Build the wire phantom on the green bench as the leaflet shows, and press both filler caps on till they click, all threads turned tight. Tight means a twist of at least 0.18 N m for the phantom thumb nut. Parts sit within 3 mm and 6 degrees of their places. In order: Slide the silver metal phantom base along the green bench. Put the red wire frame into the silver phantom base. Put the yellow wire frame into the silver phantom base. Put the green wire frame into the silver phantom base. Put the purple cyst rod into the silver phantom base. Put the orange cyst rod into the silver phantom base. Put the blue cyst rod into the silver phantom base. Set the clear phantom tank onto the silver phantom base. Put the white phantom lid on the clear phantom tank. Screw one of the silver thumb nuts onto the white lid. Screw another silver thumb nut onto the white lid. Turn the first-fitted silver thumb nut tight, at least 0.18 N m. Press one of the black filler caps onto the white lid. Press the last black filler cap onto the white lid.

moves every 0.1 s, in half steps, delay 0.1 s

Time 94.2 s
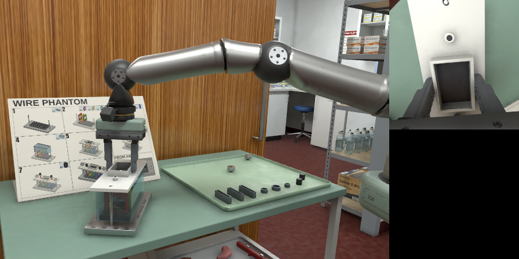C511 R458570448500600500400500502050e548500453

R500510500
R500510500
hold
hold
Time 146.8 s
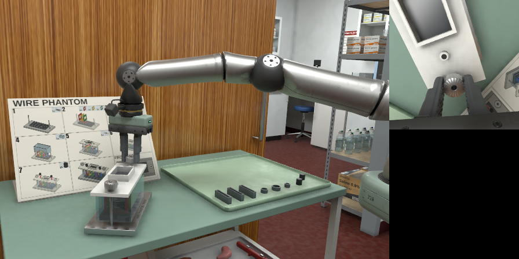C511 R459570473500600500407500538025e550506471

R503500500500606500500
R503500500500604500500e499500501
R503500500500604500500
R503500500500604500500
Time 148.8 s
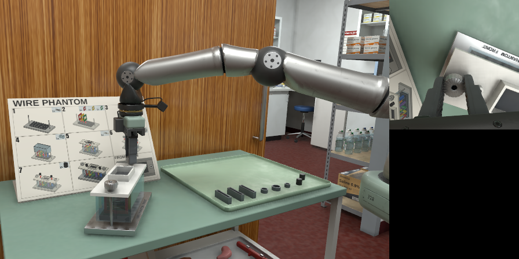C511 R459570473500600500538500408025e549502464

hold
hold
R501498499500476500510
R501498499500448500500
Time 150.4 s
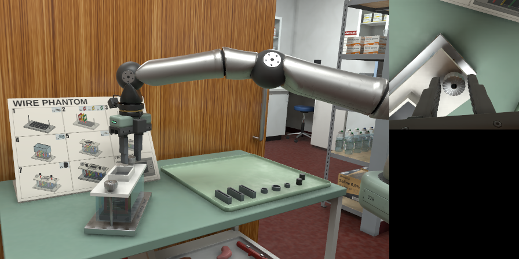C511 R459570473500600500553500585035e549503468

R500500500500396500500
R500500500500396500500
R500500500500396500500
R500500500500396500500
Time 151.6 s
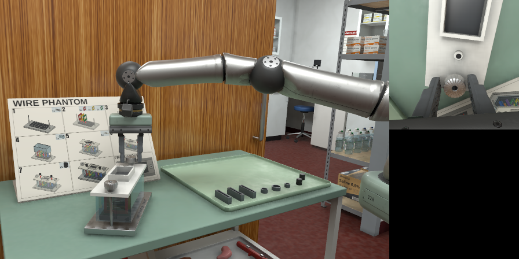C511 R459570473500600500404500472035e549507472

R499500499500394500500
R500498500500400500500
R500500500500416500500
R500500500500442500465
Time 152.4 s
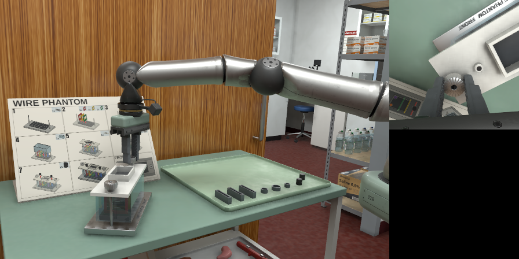C511 R459570473500600500439500420025e550508473

R500500500500604500500
R500500500500604500500
R500500500500604500500
R500500500500604500500
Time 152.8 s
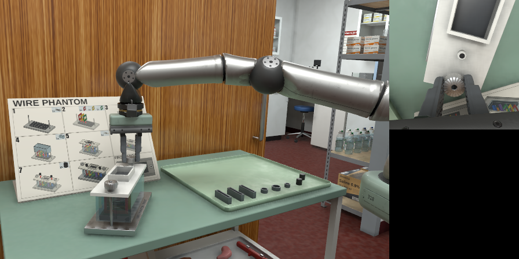C511 R459570473500600500401500488025e549507471

R503500500500606500500
R503500500500604500500
R503500500500604500500e501498504
R503500500500606500500
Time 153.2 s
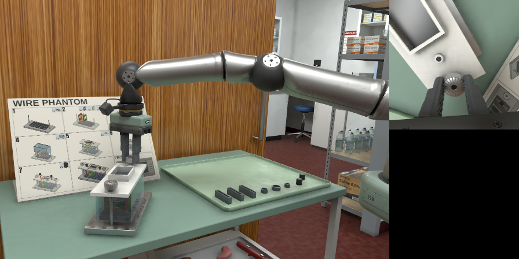C511 R459570473500600500417500555025e550506471

R503500500500606500500
R503500500500604500500
R503500500500604500500
R503500500499604499500
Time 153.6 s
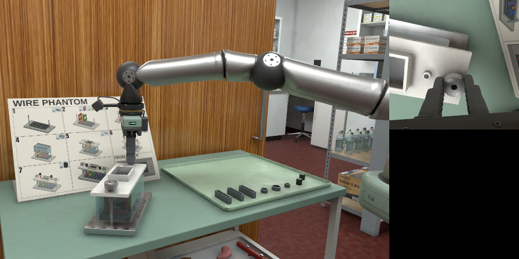C511 R459570473499600500483500599025e550505470

R504500499499604499500
R504500499499604499500
R503500497499604499500
R503500497499604499500e500500497
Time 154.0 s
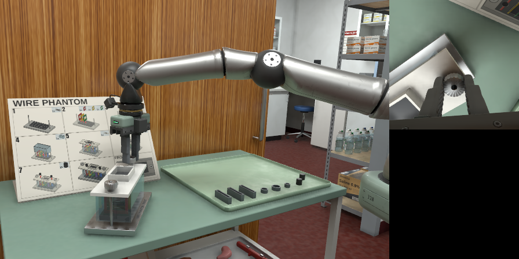C511 R459570473499600500559500580025e550503469

R503500497499604499500
R503500497499604499500
R503500497500606500500
R501500499500606500500
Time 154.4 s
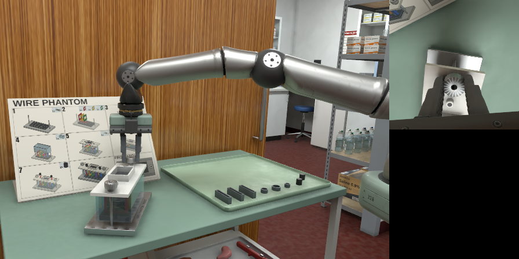C511 R459570473500600500600500502025e549503467

R501500499500604500500
R501500499500604500500
R501500499500604500500e500498497
R501500499500602500500
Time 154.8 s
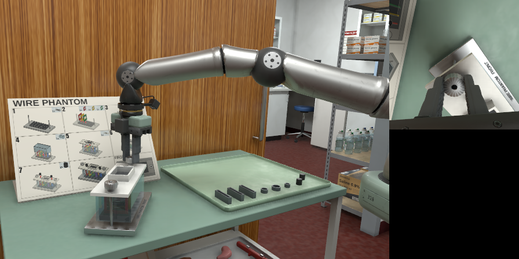C511 R459570473500600500577500437025e549502465

R501500499500584500500
R501500499500562500500
R501500499500534500500
hold
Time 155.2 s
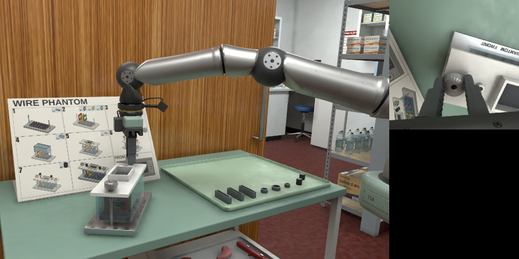C511 R459570473500600500531500405025e549502464

hold
R501500499500474500510
R501500499500446500500
R500500500500422500500
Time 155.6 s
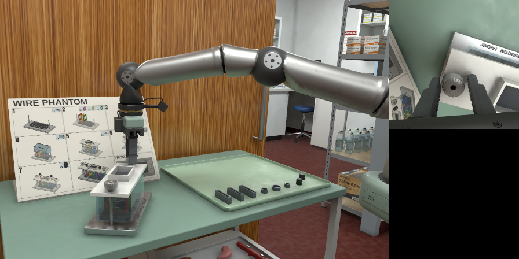C511 R459570473500600500542500409035e549502464

R499500501500404500500
R499500501500398500500
R500500500500396500500
R500500500500396500500e501506516
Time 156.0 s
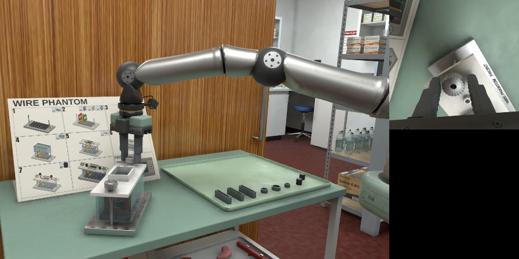C511 R459570473500600500592500460035e549502465

R500500500499396499500
R500500500499394499500
R500500500500394500500
R500500500500396500500
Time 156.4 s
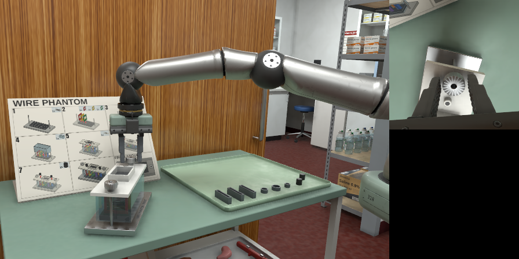C511 R459570473500600500592500539035e549504468

R500500500500396500500
R501500499500396500500
R500498500500396500500
R500500500500396500500
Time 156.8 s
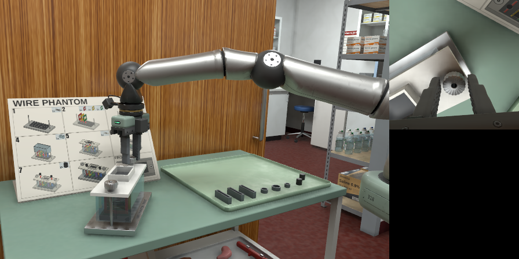C511 R459570473500600500535500594035e549504469

R500502500500396500500
R501500501500394500500e501508510
R500500500500394500500
R500500500500396500500
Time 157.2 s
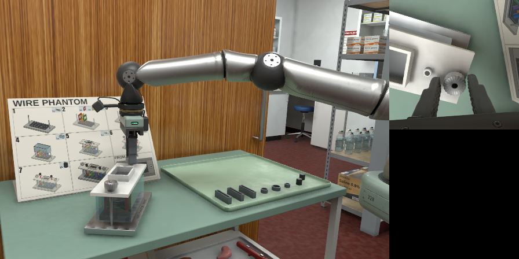C511 R459570473500600500456500590035e550505470

R500498500500396500500
R500500500500396500500
R500500500500396500500
R500500500500396500500
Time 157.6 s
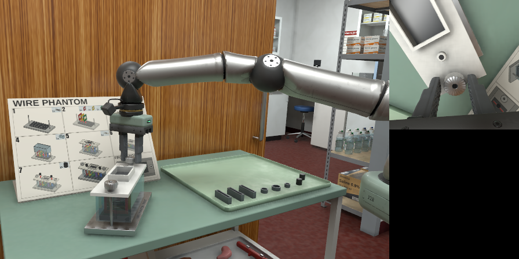C511 R459570473500600500402500521035e550506471

R500500500500396500500e501510510
R500500500500394500500
R499500501500394500500
R499500499500396500500
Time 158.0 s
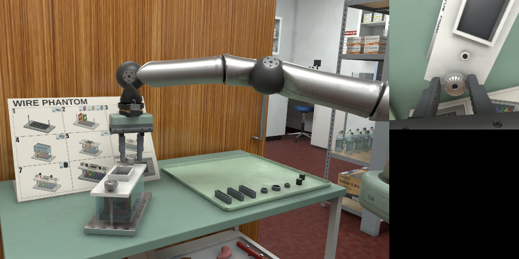C511 R459570473500600500412500452035e550508473

R499500499500400500500
R500500500500416500500
R500500500499442501465
R500500500499490501500
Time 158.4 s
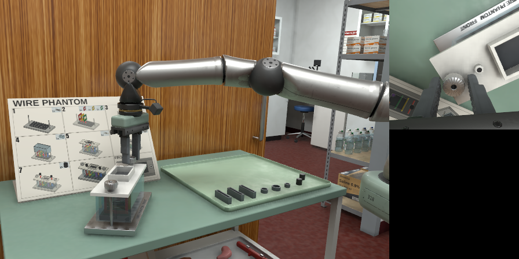C511 R459570473501600500463500407035e549508472

R500500500500540500500
R500500500500576500500
R500500500500596500500
R500500500500602500500e500498500
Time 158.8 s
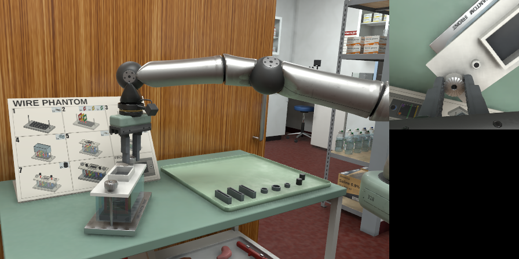C511 R459570473500600500425500434025e550507472

R500500500500604500500
R500500500500604500500
R501500501500604500500
R501500501500606500500
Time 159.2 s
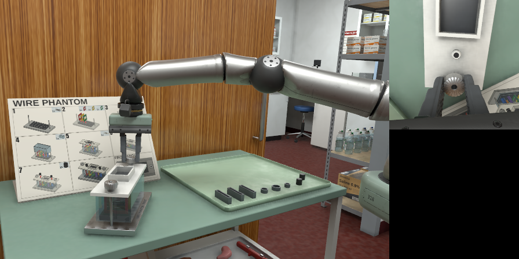C511 R459570473500600500400500497025e550507472

R501500501501606499500
R503500500501604499500e499502499
R503500500500604500500
R503500500500604500500
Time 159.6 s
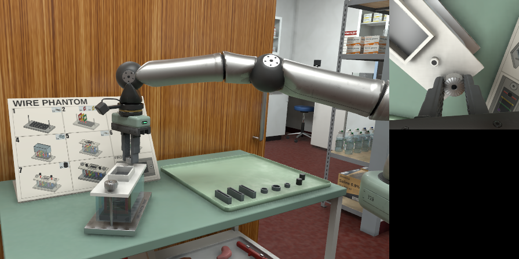C511 R459570473500600500429500571025e550506471

R503500500499604499500
R503500500499604499500
R503500500500606500500
R504500499500604500500
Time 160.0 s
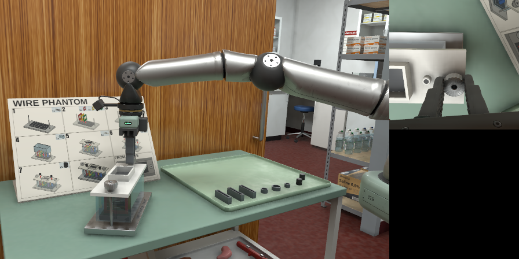C511 R459570473499600500513500599025e550504470

R504500499499604499500
R504500499499604499500
R503500497499604499500
R503500497499604499500e500500497
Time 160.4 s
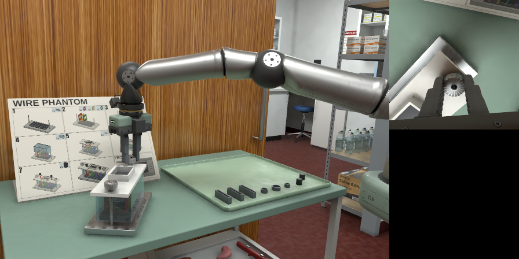C511 R459570473500600500580500560025e549503468

R503500497499606499500
R503500497499606499500
R503500497500604500500
R503500497500604500500
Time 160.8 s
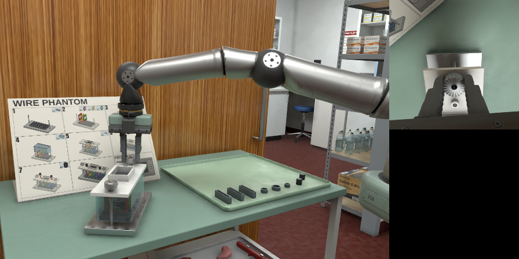C511 R459570473500600500600500493025e549503467

R501500499500604500500
R500500497500604500500
R500500497500602500500
R500500497500584500500e500500500
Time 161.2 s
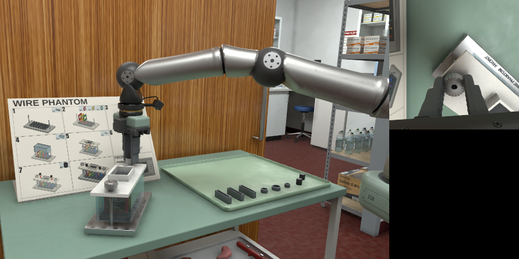C511 R459570473500600500564500423025e549502465

R500500497500562500500
R501500499500534500500
hold
hold
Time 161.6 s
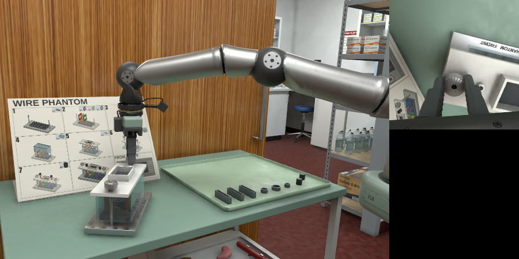C511 R459570473500600500530500404025e549502465

R500500497500474500510
R500500497500446500500
R500500500500422500500
R500500503500404500500
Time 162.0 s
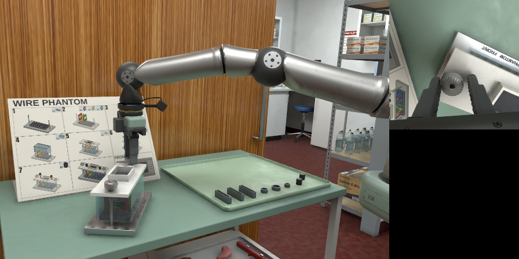C511 R459570472500600500562500422035e549502465

R500500503500396500500
R500500500500394500500
R500500500500394500500
R500500500500394500500
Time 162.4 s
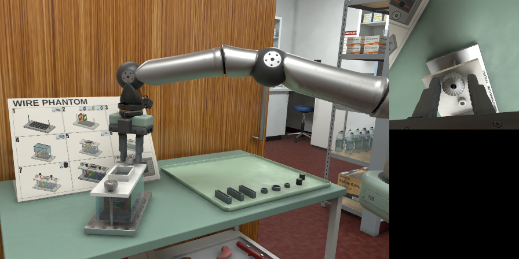C511 R459570473500600500598500481035e549502466

R500500500500396500500
R500500500499396499500e501512510
R500498500500396500500
R499500501500394500500
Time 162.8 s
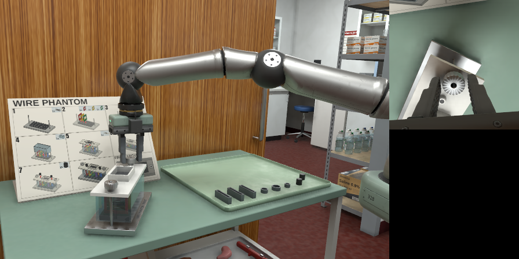C511 R459570473500600500581500558035e549503468

R501500499500394500500
R500502500500394500500
R501498501500394500500
R500500500500396500500
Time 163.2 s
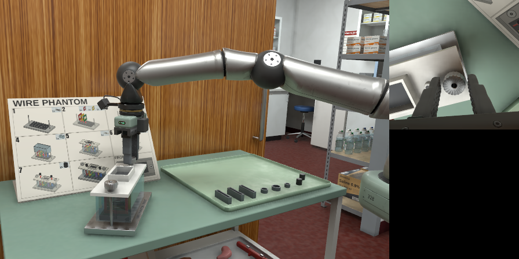C511 R459570473500600500513500599035e550504470

R500500500500396500500e501510507
R500500500500394500500
R500500500500394500500
R500500500501396501500
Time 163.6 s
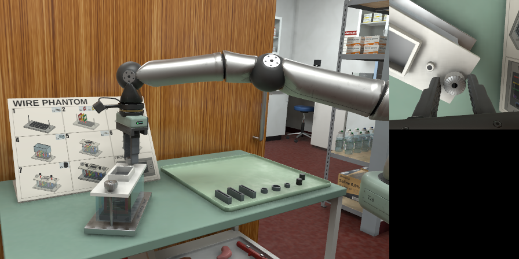C511 R459570473500600499436501577035e550506471

R500500500501396501500
R500498500500398500500
R499500499500414500500
R500502500500440500465
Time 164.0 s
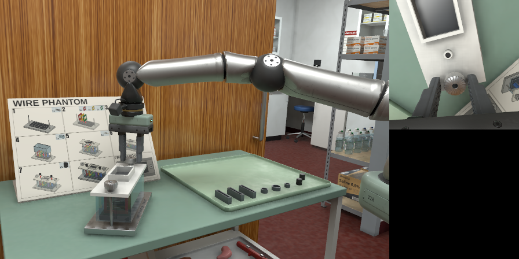C511 R459570473500600500401500510035e550506472

R500500500500490500500
R500500500500538500500e498504504
R501500499500572500500
R501500499500592500500
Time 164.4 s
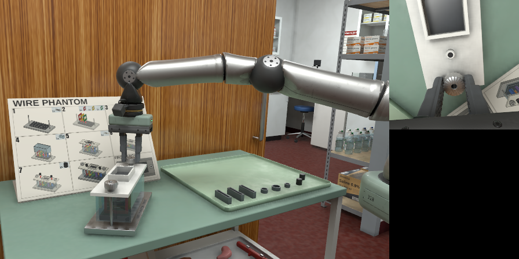C511 R459570473500600500403500523027e550506472

R501500499500600500500
R501500499500602500500
R501500499499600499500
R501500499499600499500
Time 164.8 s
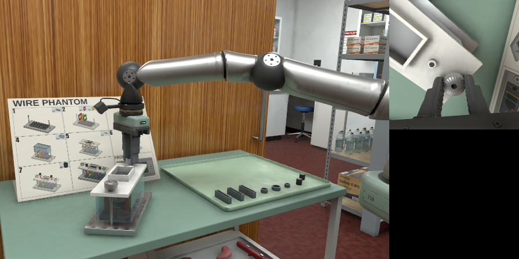C511 R459570473499600500438500578027e550505471

R501500499500602500500
R501500499500602500500
R501500499499600499500e497504497
R501500499499600499500
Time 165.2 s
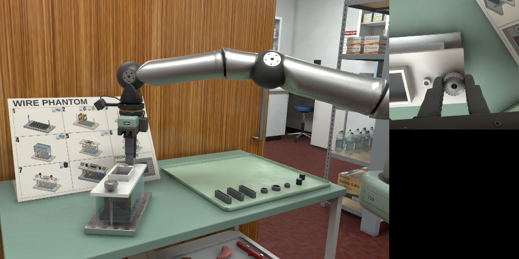C511 R459570473500600500520500598027e550504470

R501500499500600500500
R501500499500600500500
R501500499499600499500
R501500499499600499500
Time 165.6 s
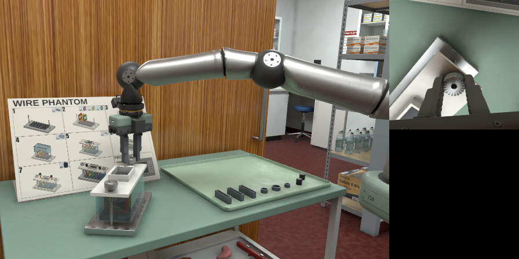C511 R459570473500600500583500556027e549504468

R501500499500600500500
R501500499500600500500
R501500499500600500500e501496499
R501500499500596500500
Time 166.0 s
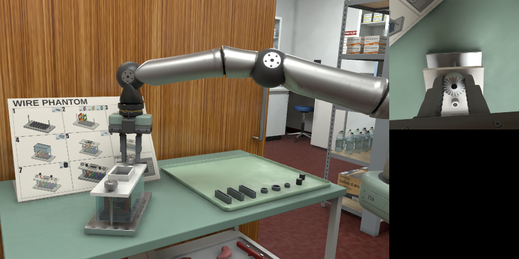C511 R459570473500600500598500482027e549503467

R501500499500582500500
R501500499500560500500
R501500499500534500500
hold
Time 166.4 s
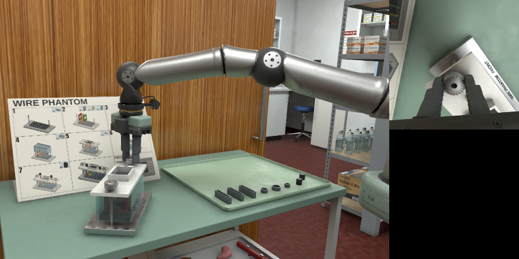C511 R459570473500600500581500441027e549502466

hold
R501500499500528500500
R501500499500558500500
R501500499499568499500
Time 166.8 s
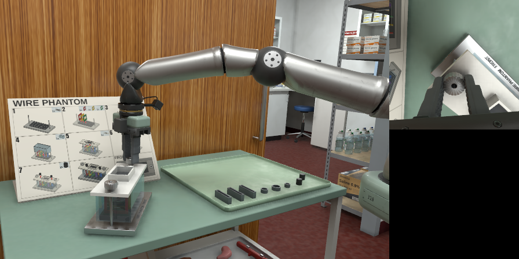C511 R459570473499600500569501428027e549502466

R501498499499564499500
R501500499500540500500
hold
hold
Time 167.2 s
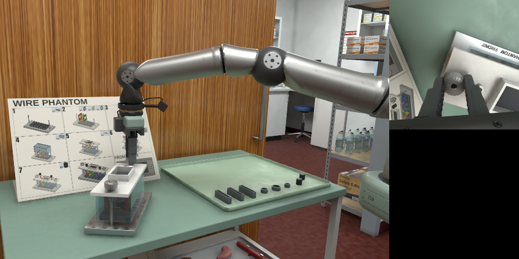C511 R459570473500600500539500408026e549502464

R501500499500502500512
hold
hold
hold
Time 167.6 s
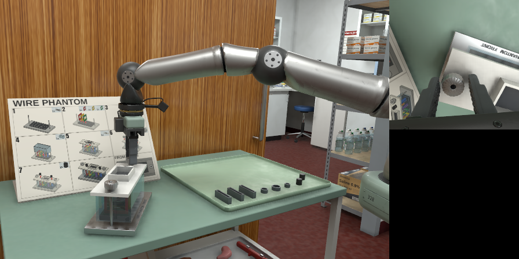C511 R459570473500600500538500407037e549501464

R500496500
R500484500
R499472499500496500500
R498468491500476500500
R500472482500452500500
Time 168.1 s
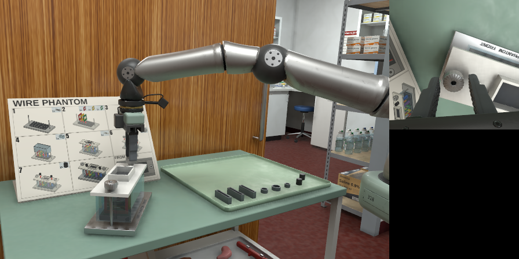C511 R459566472500600500541500409037e549500464

R499478472500428500500
R499484466501410499500e499498496
R499490463501402499500
R498494464500402500500
